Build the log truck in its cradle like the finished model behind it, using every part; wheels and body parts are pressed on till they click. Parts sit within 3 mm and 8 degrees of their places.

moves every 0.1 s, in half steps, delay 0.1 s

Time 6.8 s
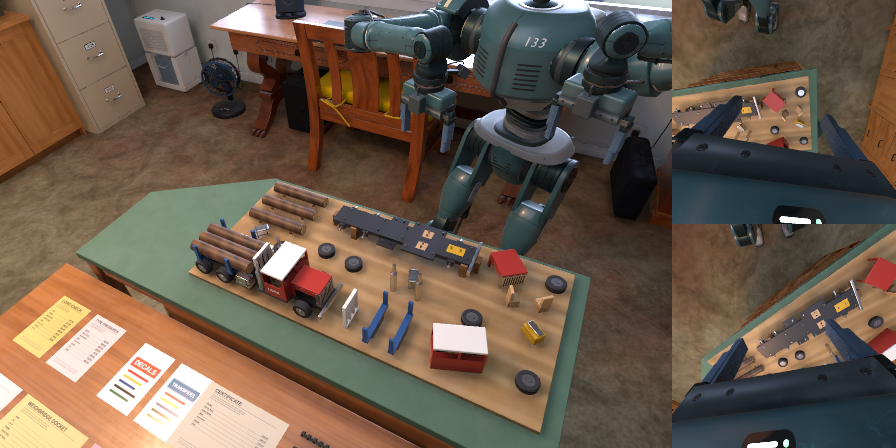C544 R542644469500600499563500422110e510607535 L611631434500600501563500422110e685584426

hold
R500494500 L500494500
R500480500e500482500 L500480500e500482500
R500462500e500464500 L500464500e500464500
R500452500e500452500 L500452500e500452500
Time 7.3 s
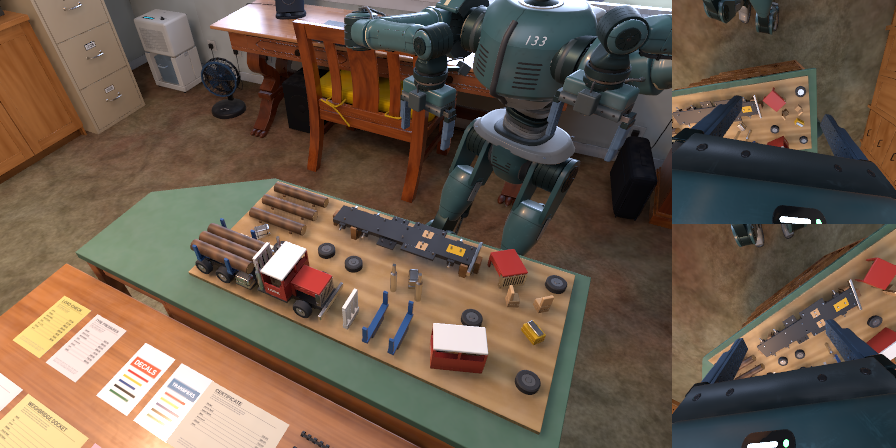C544 R542641469500600500563500422110e510605535 L611628434500600501563500422110e685583426

R500450500e500452500 L500448500e500452502
R500452500e500454500 L500452500e500454502
R500464500e500460500 L500464500e500460498
R500482500e498474500 L500482500e501474496
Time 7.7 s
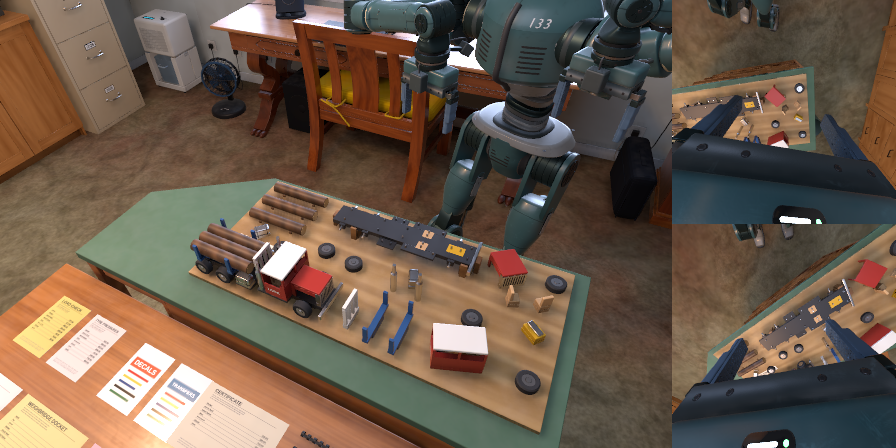C544 R542631469500600499563500422110e510595535 L611618434500600501563500422110e685573426

hold
hold
hold
hold
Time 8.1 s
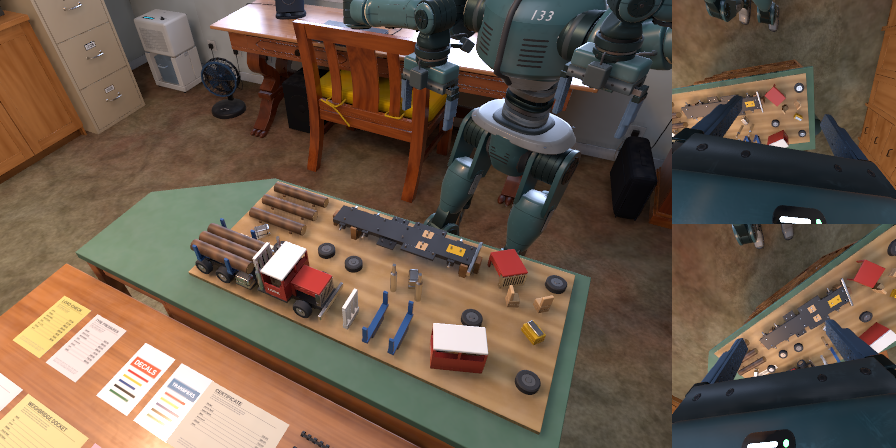C544 R542630469500600500563500422110e510592535 L611617434500600501563500422110e685570426

hold
B502498503
B506493508
R500500500 B511487515
B516481522
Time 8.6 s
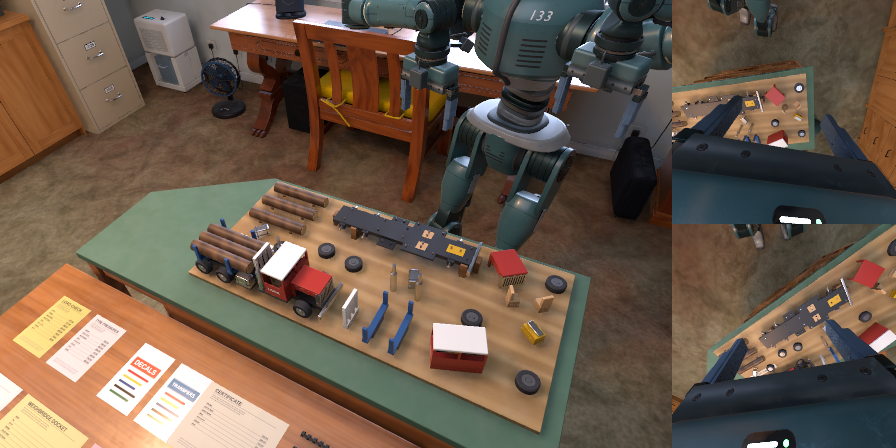C544 R541629468500600500564500423110e508592534 L610617434500600501564501423110e685570427

B521476529
B526472534
B529468538
B531466541
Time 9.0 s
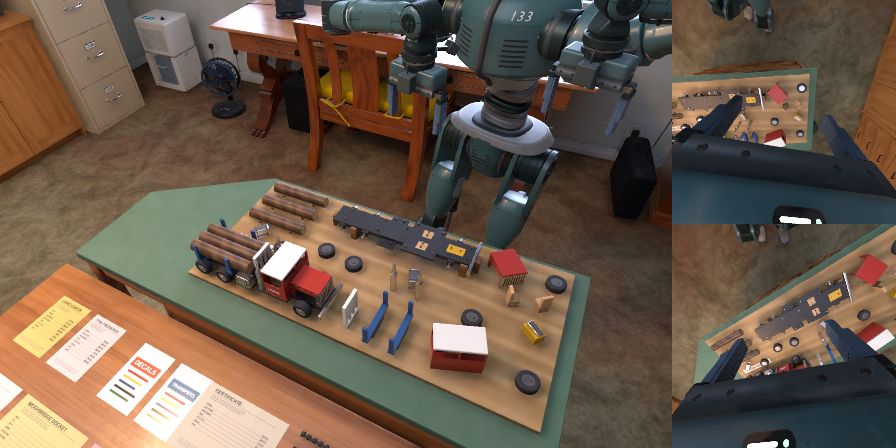C544 R534629464500600499571500429110e497592527 L605616436500600501570501429110e681570434

B532465543
B532465544
B532465544
B531466542
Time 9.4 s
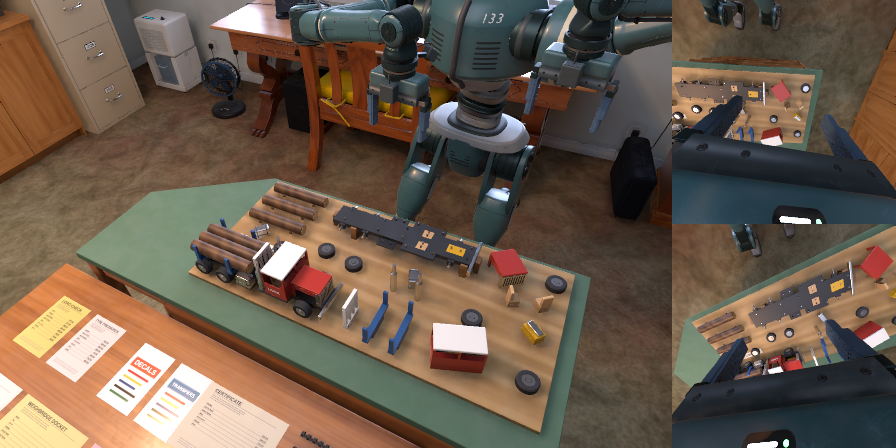C544 R524630456500600499579500439110e479592514 L598616437500600501579500438110e674570444

B529468538
B525472534
B521477529
B516481523
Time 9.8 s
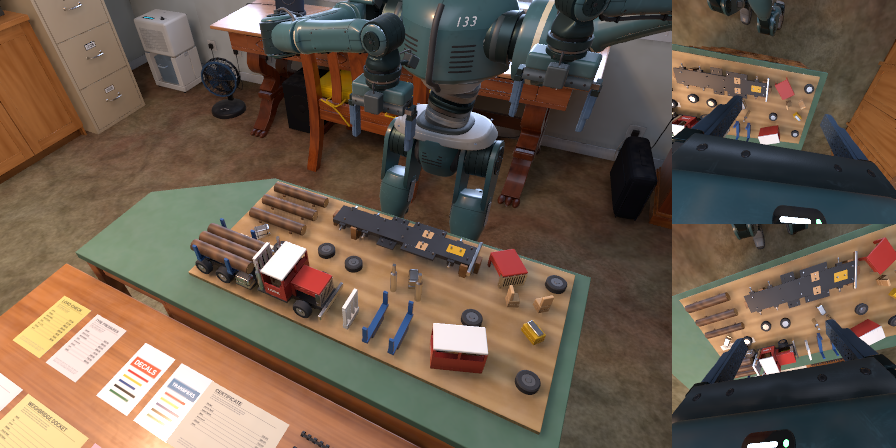C544 R516630448500600500585500447110e465592500 L592616437500600501585500447110e666570453

B511486516
B506492509
hold
hold
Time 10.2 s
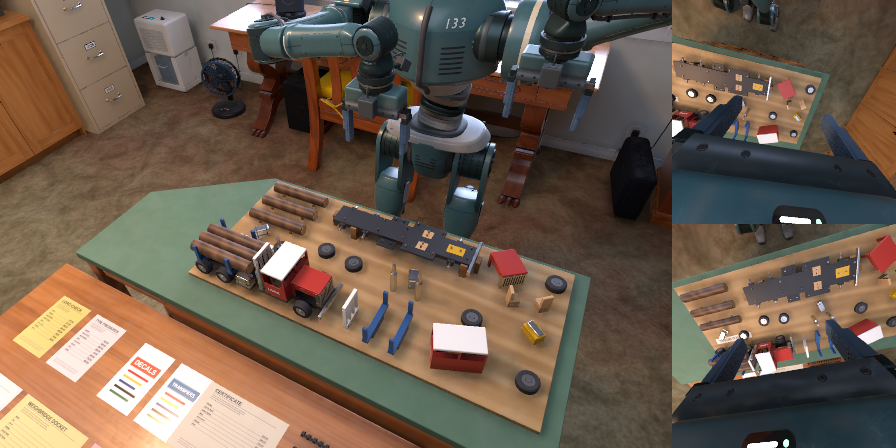C544 R513630445500600499587500451110e459592494 L589616437500600501587500451110e662570457

hold
hold
hold
hold
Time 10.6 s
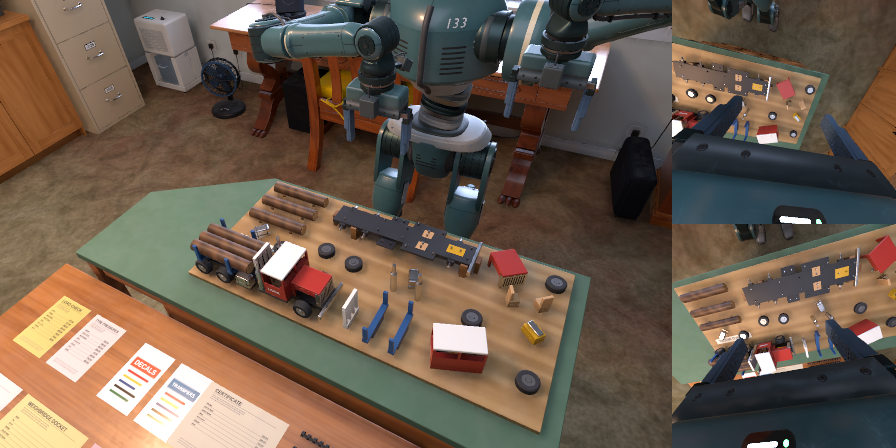C544 R514630445500600499587500451110e459592494 L590616437500600501587500451110e662570457

L502500498
L505500495500496502500
L506502491500494502500e507504506
L508504490501492504500e508506508
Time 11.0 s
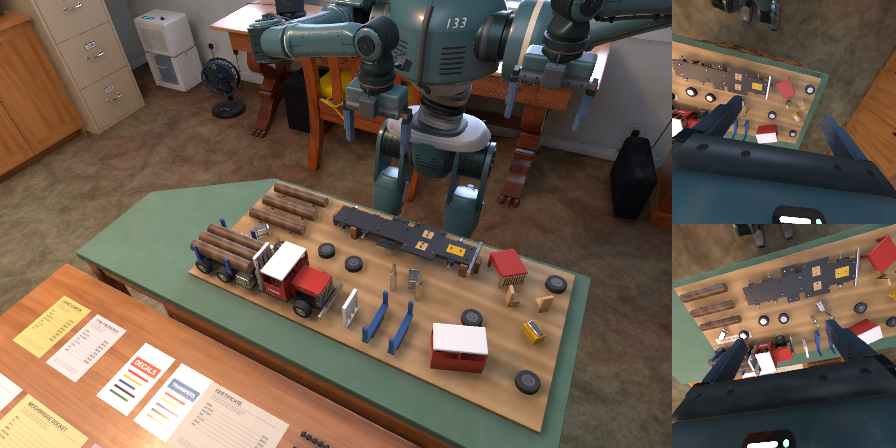C544 R513630445500600499587500451110e459592494 L590617437499600501588501452110e663571457

L511504486501490504500e512510509
L516504483501488506500e516514512
L518506482501486506500e518518512
L519508480501484506500e520522511
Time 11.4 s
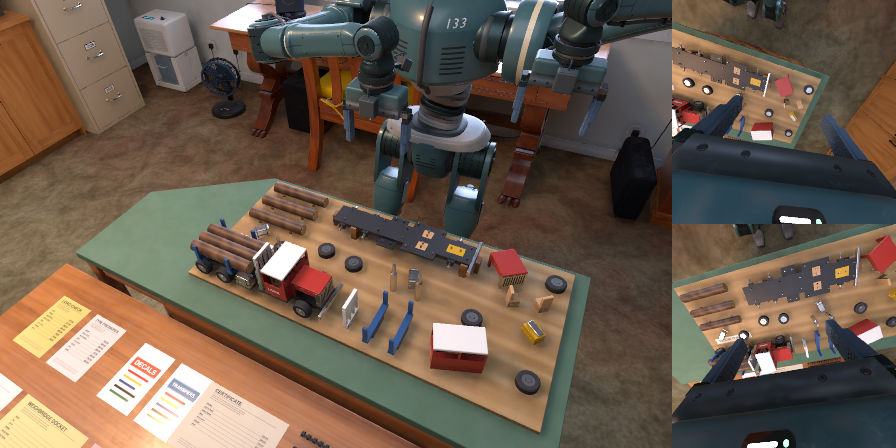C544 R513629445500600499587500451110e459592494 L593617434495600501591505459110e665573459

L521512478502482509500e518524512
L522516474502482509500e522528513
L522518474504482511500e518532510
L520522474504482511500e519536508
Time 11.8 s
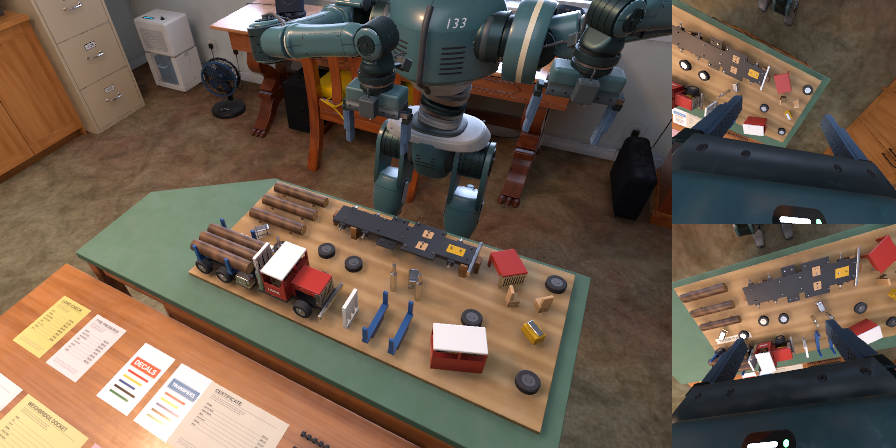C544 R513629445500600499587500451110e459592494 L598620429489599502595511471110e669578461

L518526475504482511500e515538505
L516530475506484511500e514540503
L511534476506484511500e510542500
L508538475506486510500e507544495
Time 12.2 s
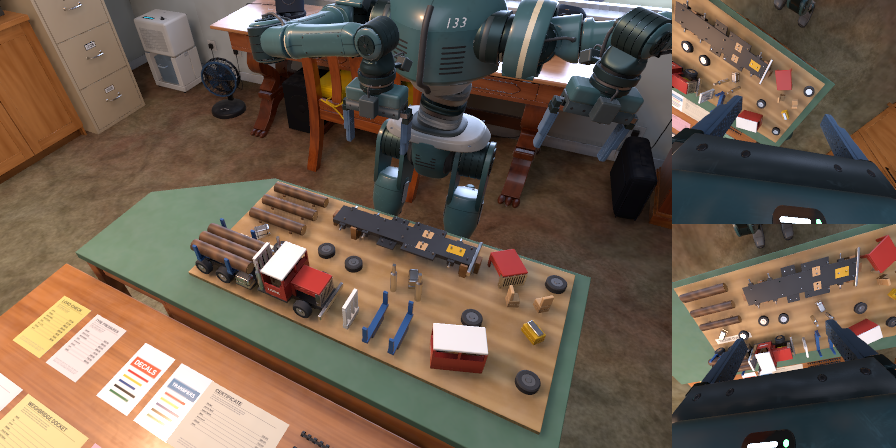C544 R513629445500600499587500451110e459592494 L601626423480598504597521484110e673586463

L501540478508488510500e504548491
L495542476508488510500e499546485
L490544479508490508500e498544483
L484546480507494506500e491540476
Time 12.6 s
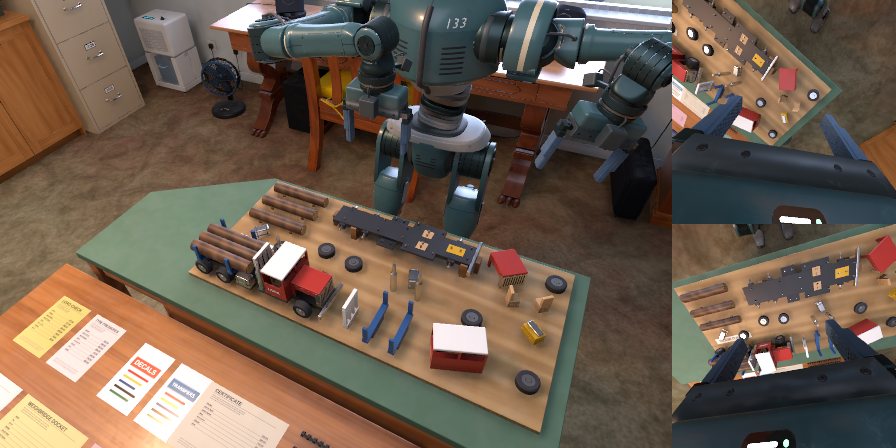C544 R513629445500600499587500451110e459592494 L601634418472596507596528495110e674596461

L478546481507496504500e487538475
L473546482507498504500e484536472
Re502500500 L471544483506498501500e480528471
L468542485504500499500e479524467
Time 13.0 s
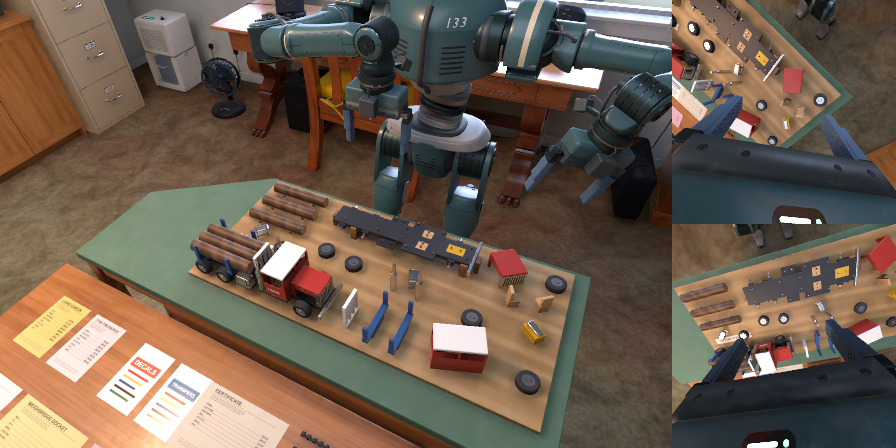C544 R513629445500600499587500451110e459592494 L596644415469594512595532499110e671604456

Re502500500 L467538484501502496500e475514466
L468538485501504494500e475510466
L470532485500504492500e473504465
L472530486498504489500e471496465
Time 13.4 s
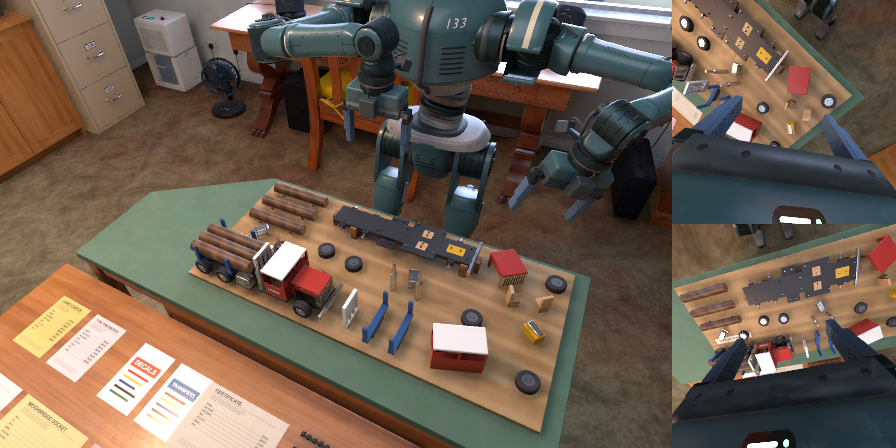C544 R513630445500600499587500451110e459592494 L591651412471595513596529498110e666608449

L477528485496504489500e472494469
L481524484496504489500e470490469
L485520482495504487500e473484472
L488516481493504486500e475482476
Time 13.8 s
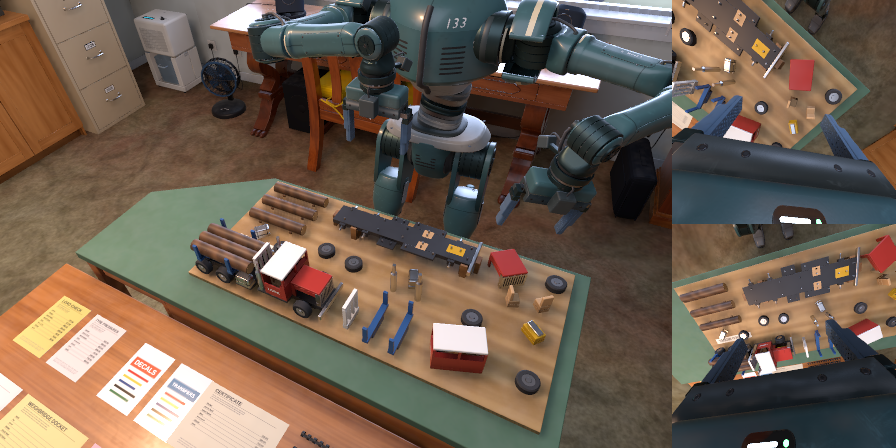C544 R513629445500600499587500451110e459592494 L585658408480597512598521494110e660607442

Re500498500 L492512480493504486500e476482480
Re500502500 L496510483492502488500e479480483
L500508482492502488500e484480488
L502504482492502488500e482480488
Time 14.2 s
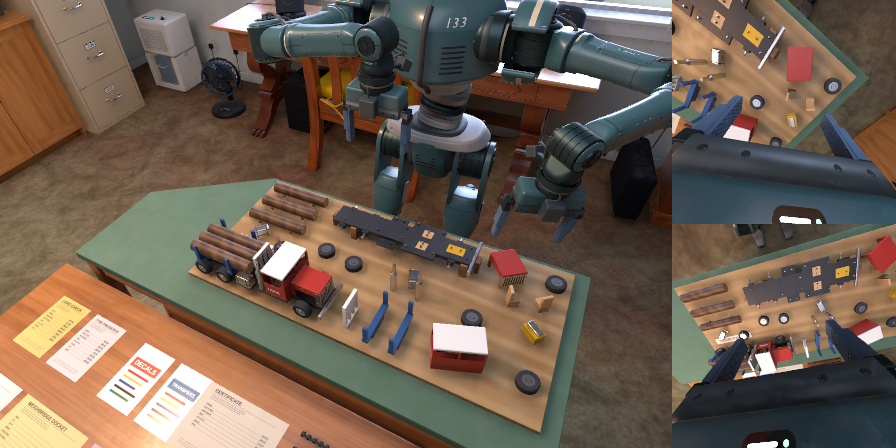C544 R513630445500600499587500451110e459592494 L584660404490599507599511491110e655603438

L504504482492502488500e486478491
L503502484494500490500e489480494
L505500487495500493500e489488494
L505500489495500495500e493488496
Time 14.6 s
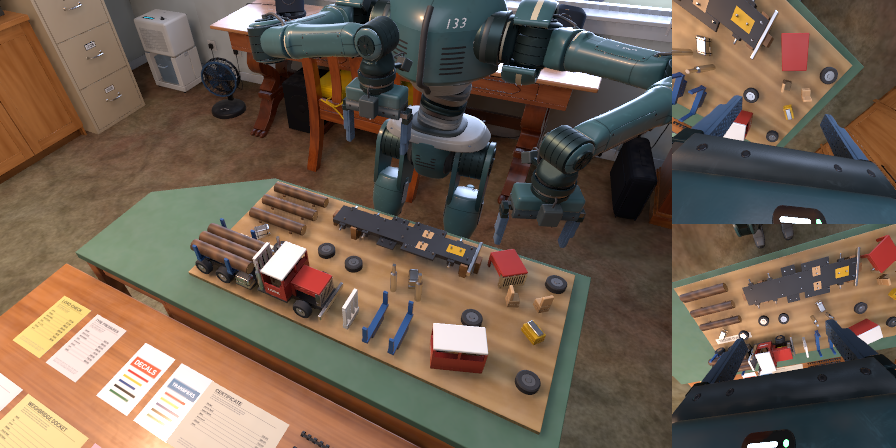C544 R513630445500600499587500451110e459592494 L584661401497600503599503490110e651598435

L504500493497500495500
hold
L500500498
hold
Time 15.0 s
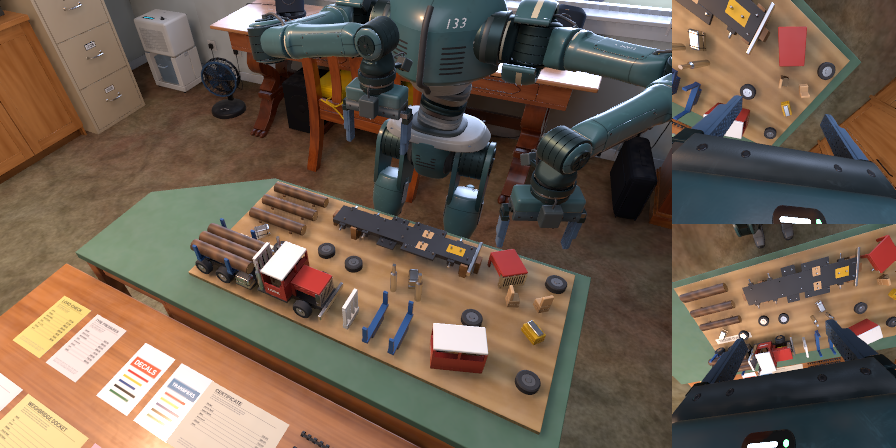C544 R513630445500600499587500451110e459592494 L585661399500600501599500490110e650597435

hold
hold
R483510513e479488520 L500524500498500500460
R461522528e459490538 L500550500498500500460
R437534546e441508555 L500574502500502500460
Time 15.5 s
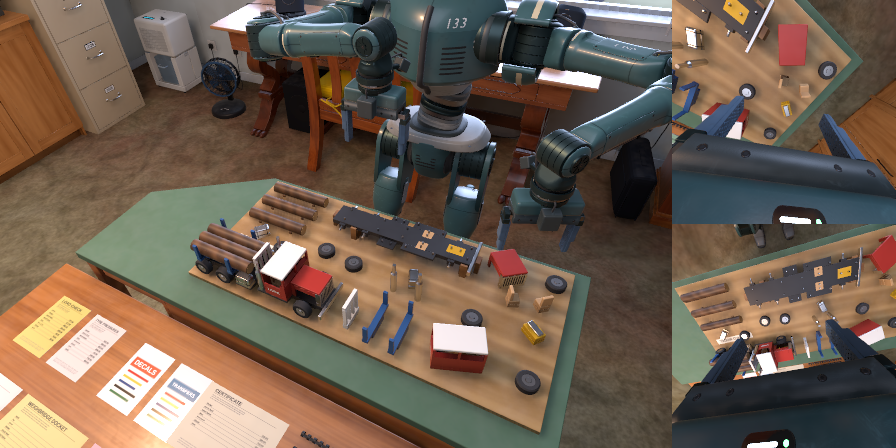C544 R511631446500600499587500451110e458591495 L585664399500600500599500490101e650597435

R424544557e432526567 L498584500500502502460
R416548564e430532579 L500592500500500500460
R416548564e436528584 L500590498500500500463
R416548564 L500576500
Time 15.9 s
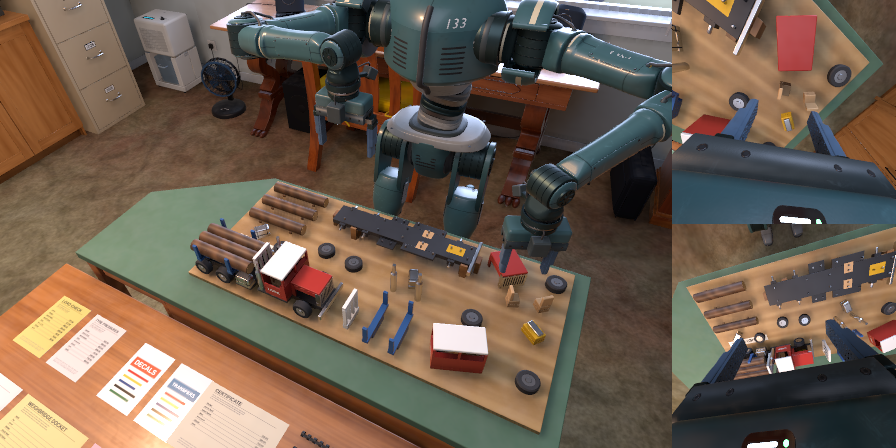C544 R495640458500600499587499451110e444595509 L585682399500600501599500489065e648602433

R417548562 L500558500
R416548564 L498532500
R416548564 L498514500
R416548564 L500502500
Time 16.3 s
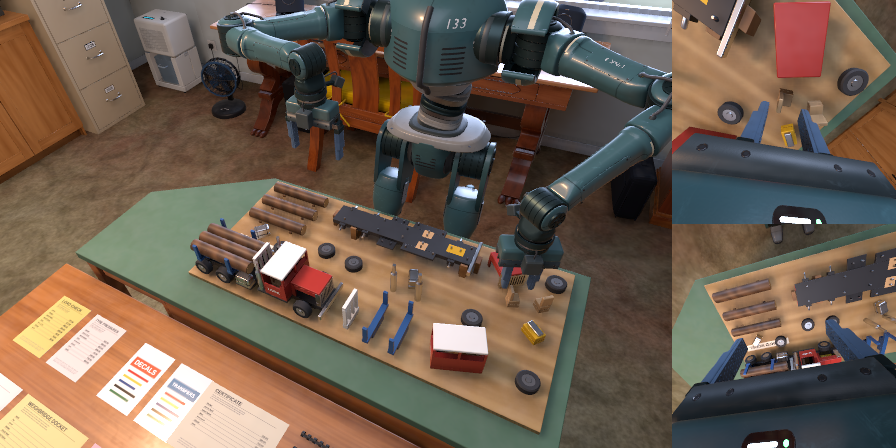C544 R478650471500600499587499451110e433601528 L585692399500600501599500489041e645606431

R419546562
R419546562
R421546561
R431540552
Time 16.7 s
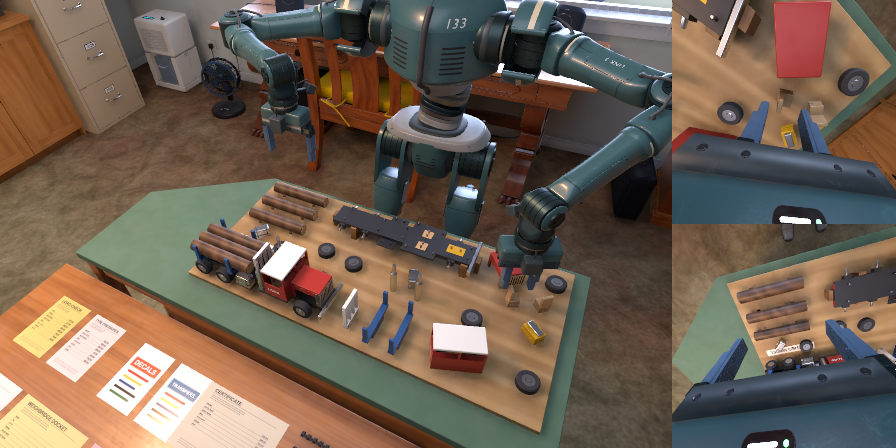C544 R460660484500600499587499451110e429606550 L585692399500600501599500489041e645606431

R446530539
R471516520
R490506508
hold
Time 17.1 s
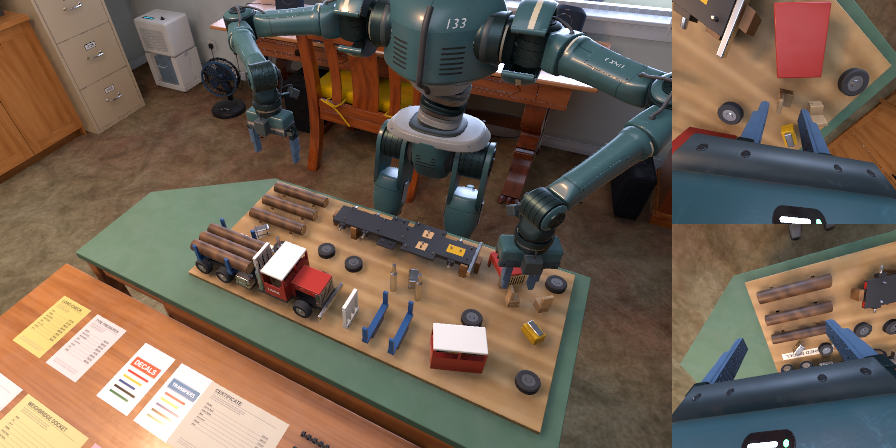C544 R451665491500600499587500451110e429608563 L585692399500600501599500489041e645606431

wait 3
R500498498
hold
R500500498
hold
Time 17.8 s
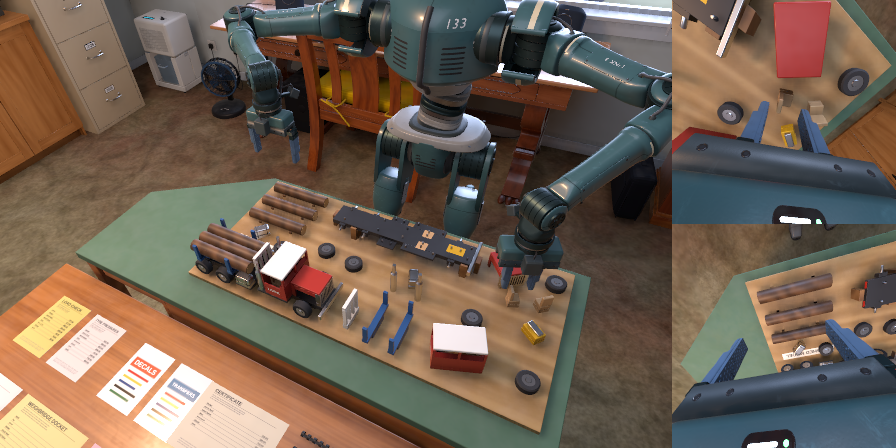C544 R451665491500600499587500451110e429608563 L585692399500600501599500489041e645606431

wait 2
L502510500
L504526501500500502500
L502554500
L500572500
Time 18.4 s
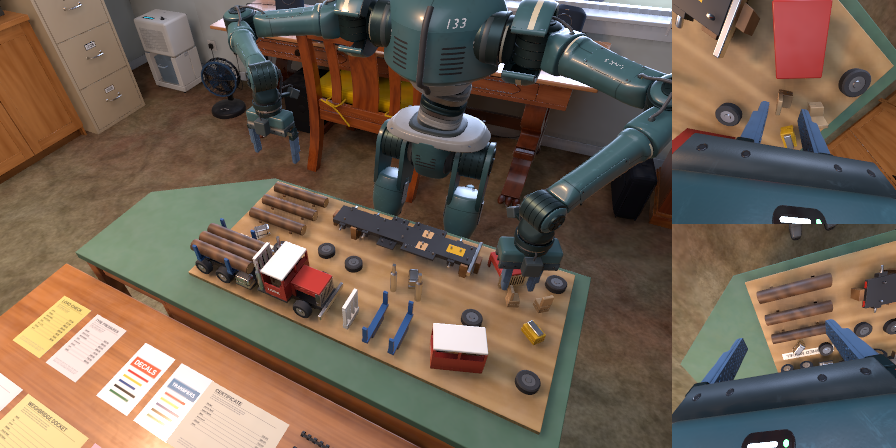C544 R451665491500600499587500451110e429608563 L585695399500600501599501489041e645607431

L498558500
R500500500 L500530500
hold
hold
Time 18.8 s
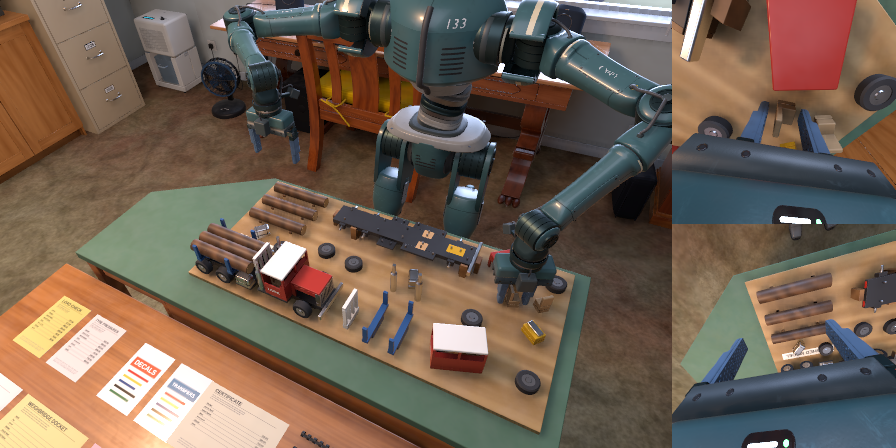C544 R451665491500600499587500451110e429608563 L585706399499600501599501489041e642611430

L498500500498500500469
hold
L500500500500500500500
hold
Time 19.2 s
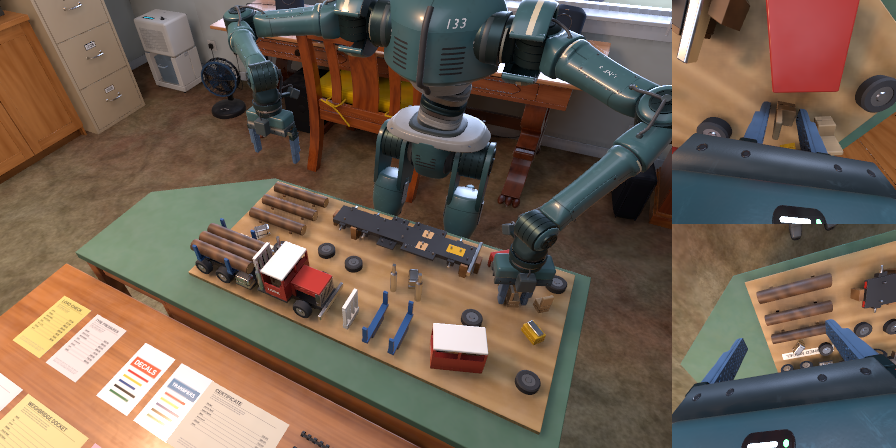C544 R451665491500600499587500451110e429608563 L585706399499600500599501489032e641611430

hold
hold
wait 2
L500482500
L498462502500502500500
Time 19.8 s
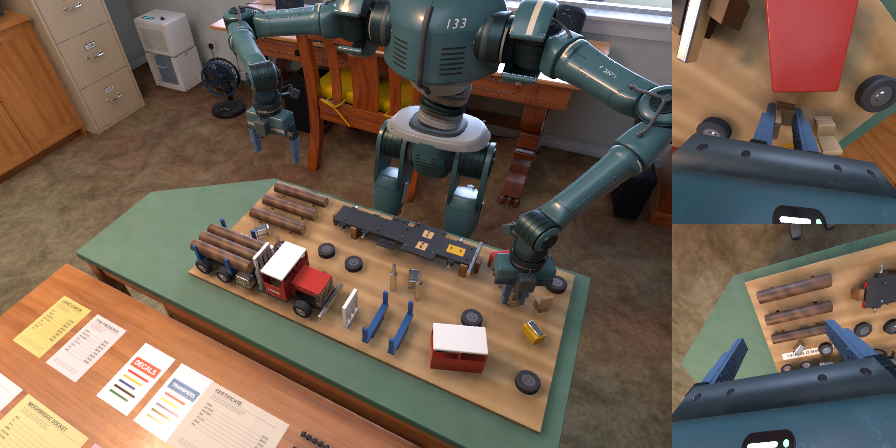C544 R451665491500600499587500451110e429608563 L585706399499600500599501489023e642611430

L483434513500510500500e508468502
L465422529500516500500e504468501
L440436548500520500500e484476490
L423466563500520498500
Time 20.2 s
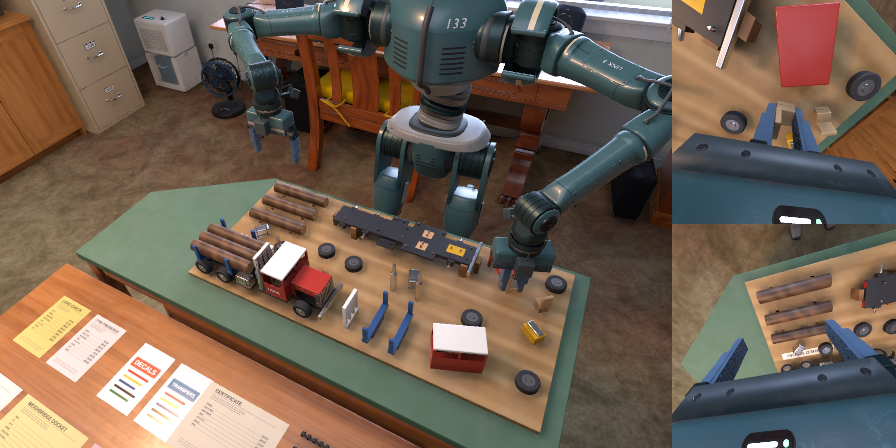C544 R451665491500600499587500451110e429607563 L582694402499600500599501483023e643606430

L411488569500520498500
L409496570502520500500
L408500572502520500500
L408500572500520500500e417500476
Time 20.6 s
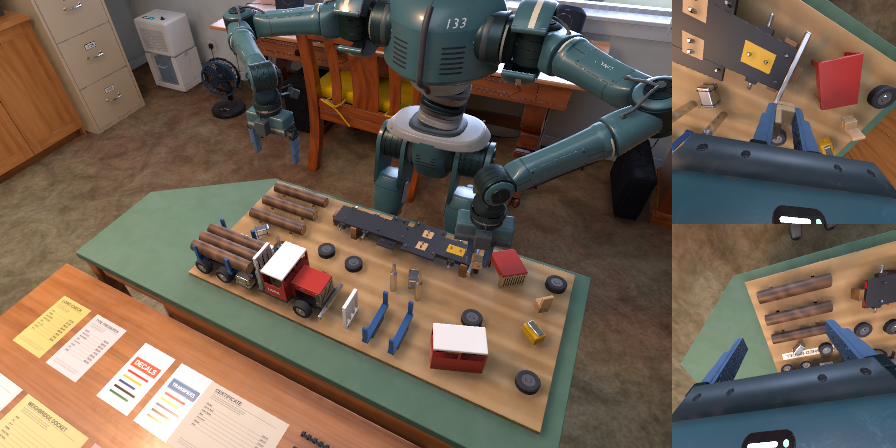C544 R451665491500600499587500451110e429608563 L564690416500600500595500469023e633605425

L408500572500520500500e412500481
L414500567500520502500e413504487
L436504551500514502500
L460510532500508500500
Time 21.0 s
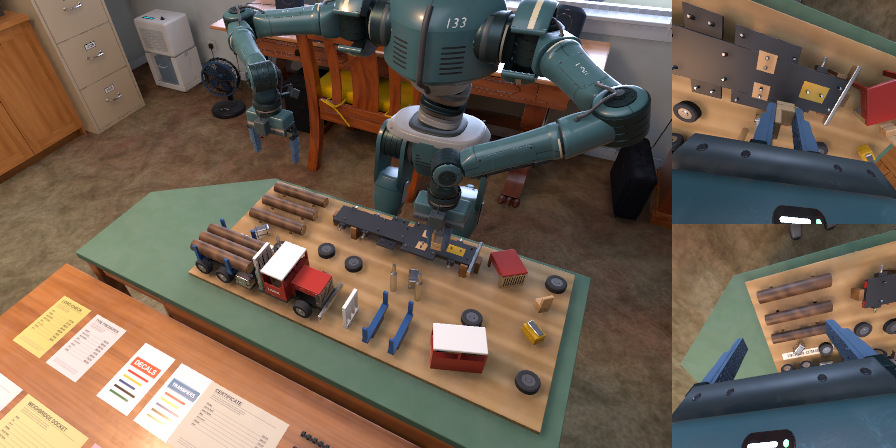C544 R451665491500600499587500451110e429607563 L545689430500600500589500455023e614606421

L482510515502504500500
L493508505
hold
hold
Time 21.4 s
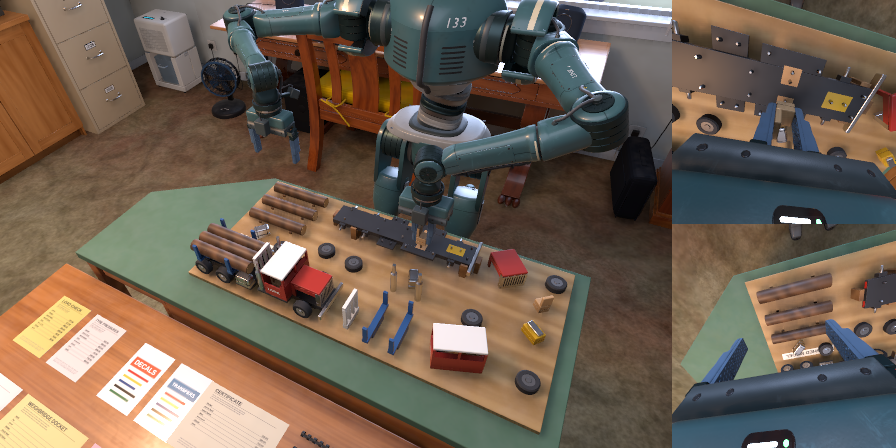C544 R451665491500600499587500451110e429607563 L540691435500600501588501452023e608608421

hold
L502504502
L501508504
L500512502
L498512498
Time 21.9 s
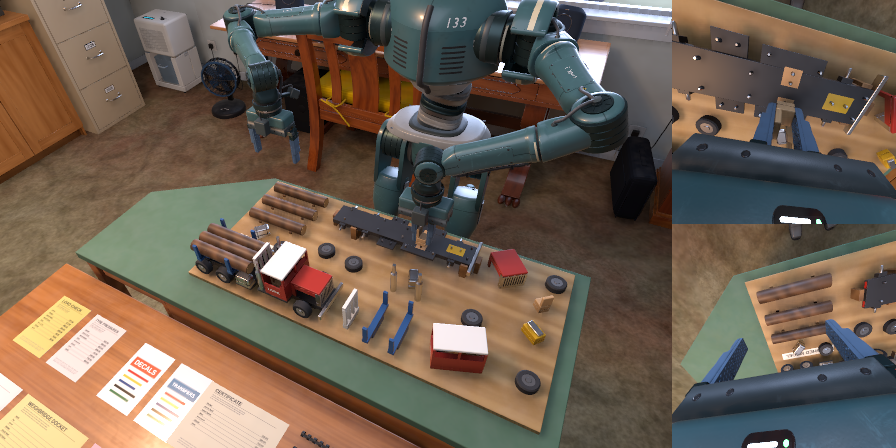C544 R451665491500600499587500451110e429607563 L540692435500600501588501452023e608608421

L500514498
L500516500
L500512500
hold
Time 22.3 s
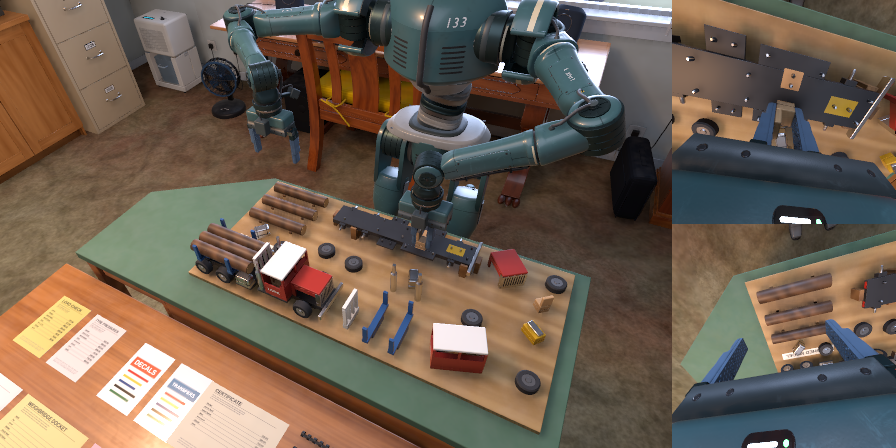C544 R451665491500600499587500451110e429607563 L540695435500600501588501452023e607610421

hold
hold
L500504500500500500510
L500504500500500500506
hold
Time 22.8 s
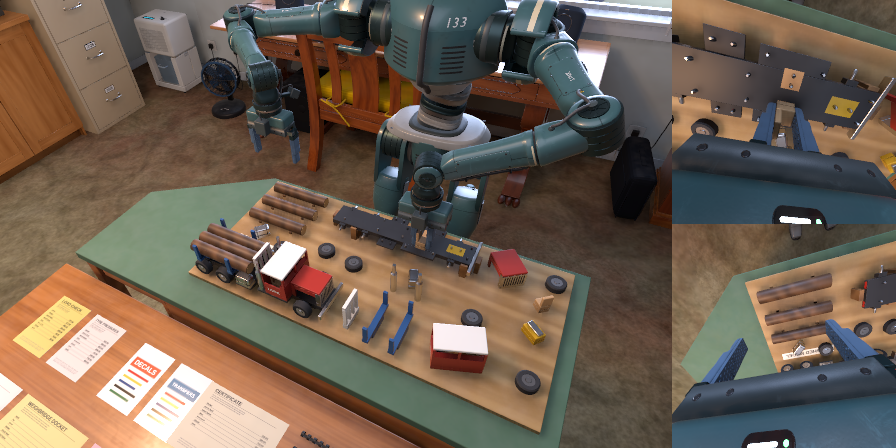C544 R451665491500600499587500451110e429607563 L540695435500600500588500452027e607610421

hold
L500490502
L500474500
L500456500
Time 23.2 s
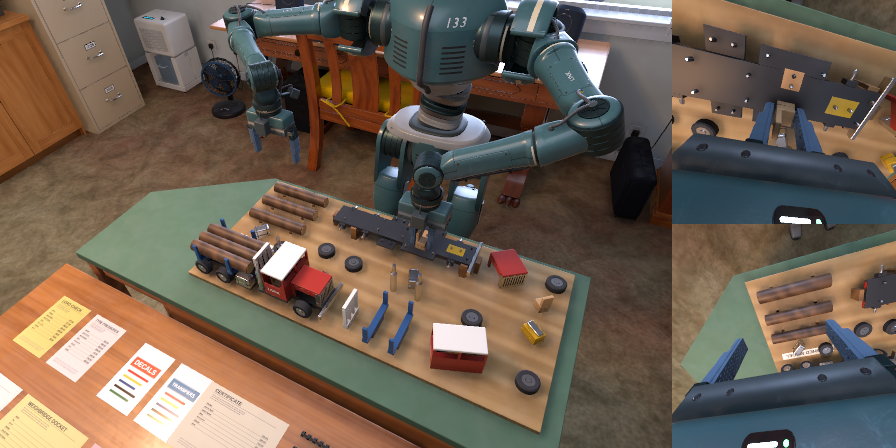C544 R451665491500600499587500451110e429607563 L540694435500600501588501452029e607610421

L500440498
L498434489498496502500
L490434471493488505500
L481458449489480506510
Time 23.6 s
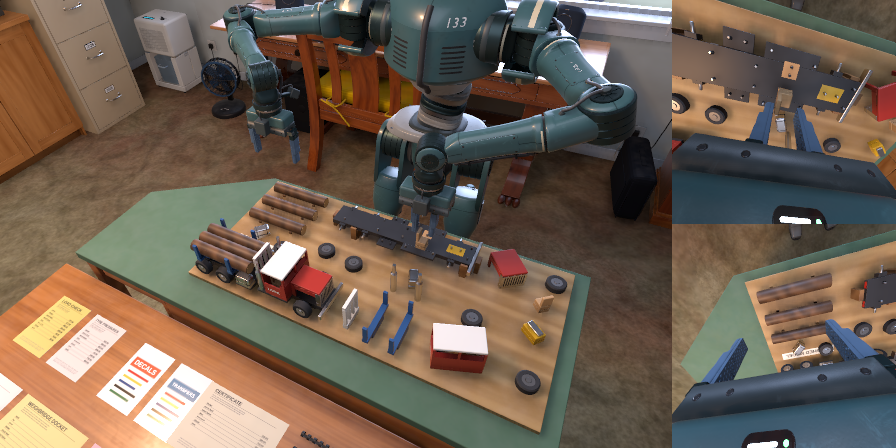C544 R451665491500600499587500451110e429607563 L540682434499600499589501454029e610604421

L471494426482474506500e488492499
L471536426478472507500e476508499
L479574446478470507500
L490588471480474506500
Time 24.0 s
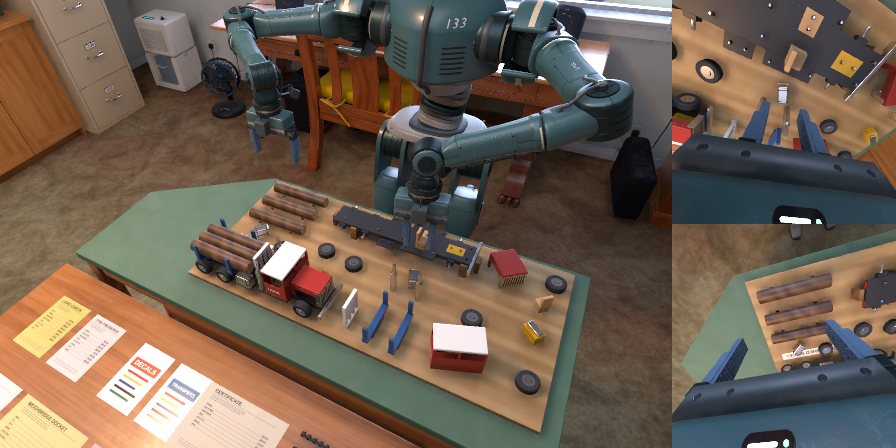C544 R451665491500600499587500451110e429608563 L534683420495599486596500471039e608602421

L496576489485480505500
L498550498489486504500
L498524500
hold
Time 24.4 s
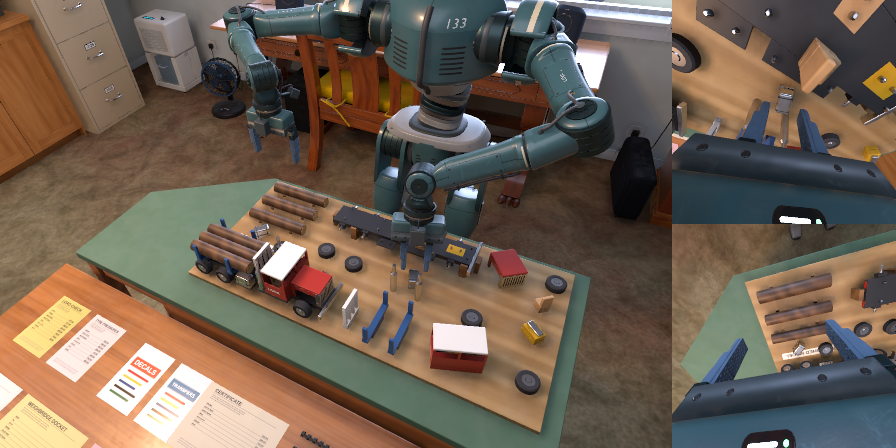C544 R451665491500600499587500451110e429608563 L533697417495597476599501484039e603610421

L500502500
hold
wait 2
L500510500500496500500
L500522498500492500500
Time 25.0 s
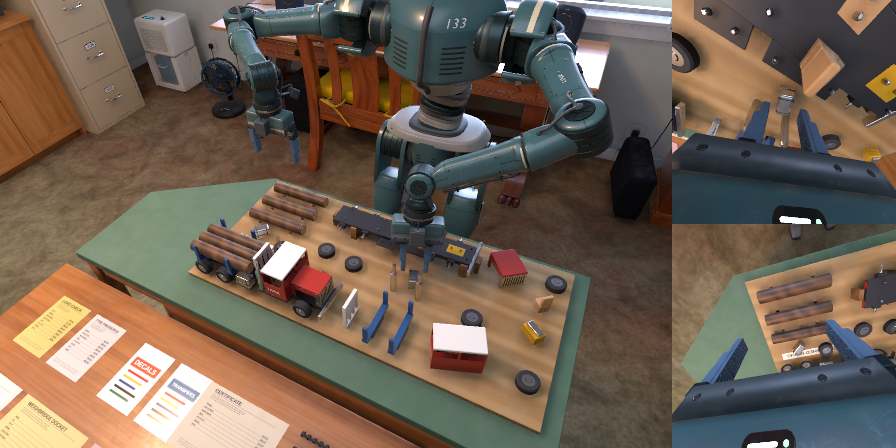C544 R451665491500600499587500451110e429608563 L533698417495597476599501484039e602611421

L501528496
L499526494
L499522494
L499516496
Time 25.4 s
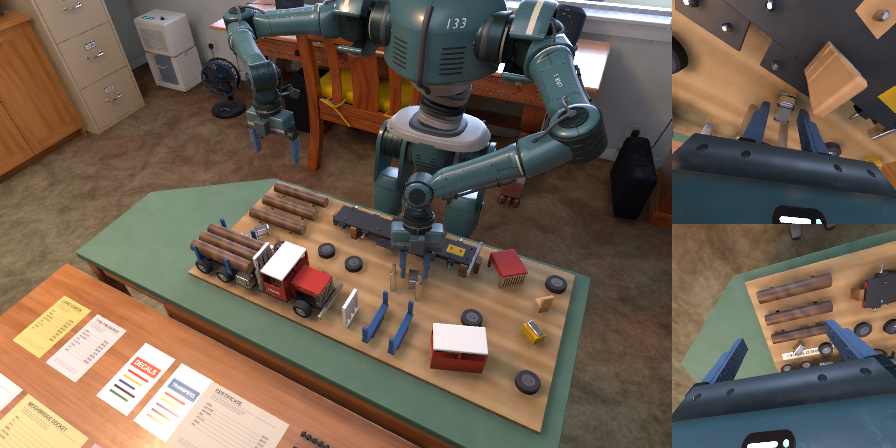C544 R451665491500600499587500451110e429608563 L533703416496597476599501488039e601614421

hold
L500502500
L500500500500500500470
hold
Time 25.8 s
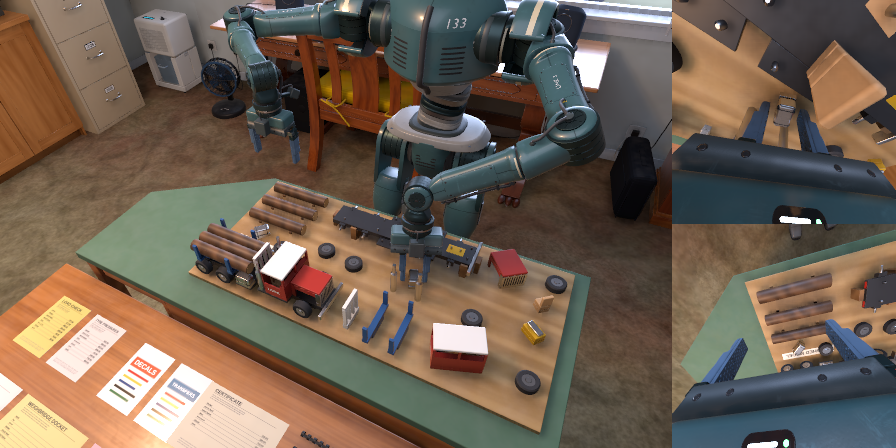C544 R451665491500600499587500451110e429608563 L533705416496597475599501488039e601615422

hold
hold
hold
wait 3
L500484500500496500500
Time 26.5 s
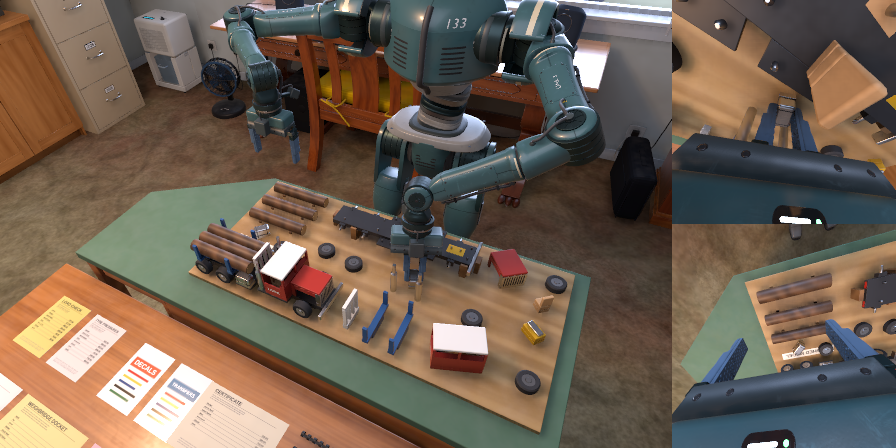C544 R451665491500600499587500451110e429608563 L533705416496597475599501488021e601615422

L500464502500490500500
L497440505500466500500
L493428515500442500500
L481432533500428500500
